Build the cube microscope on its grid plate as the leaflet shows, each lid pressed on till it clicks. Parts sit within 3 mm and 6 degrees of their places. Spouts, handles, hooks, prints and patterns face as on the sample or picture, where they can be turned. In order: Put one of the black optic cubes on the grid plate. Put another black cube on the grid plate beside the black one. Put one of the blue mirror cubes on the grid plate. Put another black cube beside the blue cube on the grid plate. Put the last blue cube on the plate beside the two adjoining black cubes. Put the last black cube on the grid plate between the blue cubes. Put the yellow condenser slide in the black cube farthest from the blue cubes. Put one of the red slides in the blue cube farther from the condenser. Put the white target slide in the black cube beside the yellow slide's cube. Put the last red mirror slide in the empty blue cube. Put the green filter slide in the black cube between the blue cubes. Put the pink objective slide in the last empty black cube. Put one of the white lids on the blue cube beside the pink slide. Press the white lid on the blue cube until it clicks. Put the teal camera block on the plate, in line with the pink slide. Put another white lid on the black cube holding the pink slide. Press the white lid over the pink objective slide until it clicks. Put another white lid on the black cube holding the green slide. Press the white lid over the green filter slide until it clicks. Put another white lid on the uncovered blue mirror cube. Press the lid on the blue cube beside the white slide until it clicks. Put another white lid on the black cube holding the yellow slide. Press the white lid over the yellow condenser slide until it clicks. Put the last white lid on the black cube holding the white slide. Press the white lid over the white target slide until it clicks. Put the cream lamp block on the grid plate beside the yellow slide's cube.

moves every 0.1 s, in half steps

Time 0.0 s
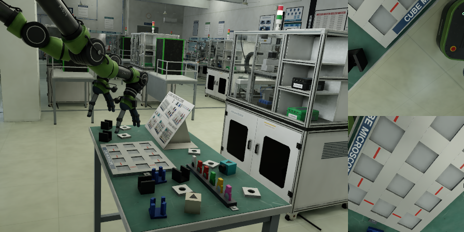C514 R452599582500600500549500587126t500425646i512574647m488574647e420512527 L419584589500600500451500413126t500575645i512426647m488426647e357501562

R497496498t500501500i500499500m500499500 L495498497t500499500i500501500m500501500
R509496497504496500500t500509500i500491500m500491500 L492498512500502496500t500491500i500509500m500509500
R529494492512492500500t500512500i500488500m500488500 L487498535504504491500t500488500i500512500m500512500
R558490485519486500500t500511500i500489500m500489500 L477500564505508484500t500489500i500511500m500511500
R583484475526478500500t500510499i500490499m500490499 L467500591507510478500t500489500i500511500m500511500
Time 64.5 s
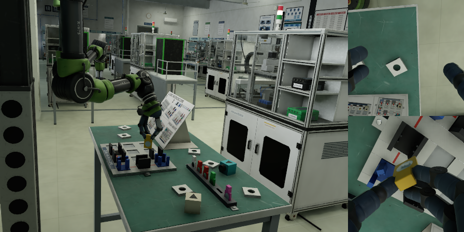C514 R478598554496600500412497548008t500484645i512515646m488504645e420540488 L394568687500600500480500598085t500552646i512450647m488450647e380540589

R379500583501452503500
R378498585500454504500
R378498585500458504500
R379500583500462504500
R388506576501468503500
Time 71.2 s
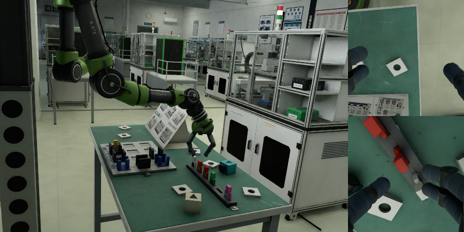C514 R535611543499600500401499512035t500473645i512525647m488525647e444536503 L394568687500600500480500598085t500552646i512450647m488450647e380540589

hold
hold
hold
hold
R498512499500502500500t500504500i500496500m500496500
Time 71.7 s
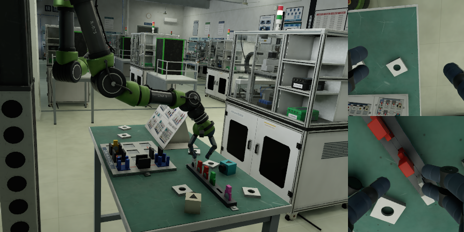C514 R536612542500600500401500512035t500473645i512525647m488525647e445536503 L394568687500600500479500598085t500552646i512450647m488450647e380540589

R498524499t500505500i500495500m500495500
R498532499500504500500t500505500i500495500m500495500
R498534499t500505500i500495500m500495500
R498528499t500505500i500495500m500495500
R498522499t500505500i500495500m500495500
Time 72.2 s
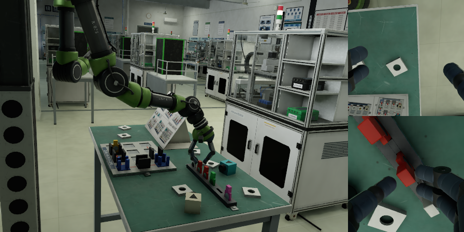C514 R536618542500600500401500514020t500481645i512518647m488518647e447535504 L394568687500600500480500598085t500552646i512450647m488450647e380540589

Rt500505500i500495500m500495500
R498506499t500505500i500495500m500495500
Rt500505500i500495500m500495500
Rt500505500i500495500m500495500
Rt500505500i500495500m500495500
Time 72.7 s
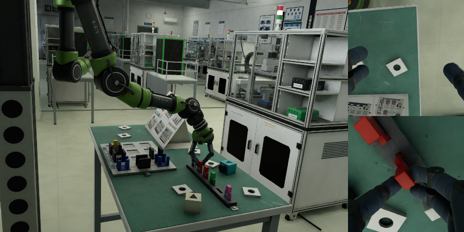C514 R536620542500600500401500514007t500488646i512513647m488511647e448535505 L394568687500600500480500598085t500552646i512450647m488450647e380540589

Rt500500499i500500499m500495500
R499500497t500499499i500500499m500495500
Rt500503499i500496499m500499500
Rt500507498i500494498m500498498
Rt500508498i500493498m500498498
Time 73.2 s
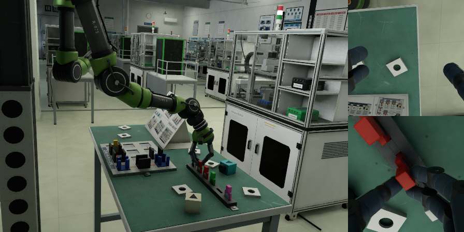C514 R536620542500600500401500514003t500489645i512513647m488506646e448535505 L394568687500600500480500598085t500552646i512450647m488450647e380540589

hold
hold
R498480499t500505498
R496458499500502500500
R488430502500510500500
